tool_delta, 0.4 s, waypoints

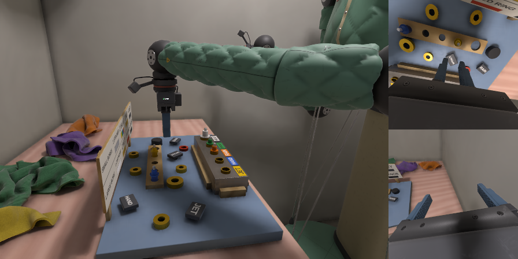R 114 23 1061, -91 37 18, 5 -34 94, 110. L -80 208 620, 1 100 0, -17 0 99, 27. Camera 322, 0 31 95, 100 -1 0

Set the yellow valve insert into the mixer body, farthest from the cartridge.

R500500499500500500500 L537504522500501500500
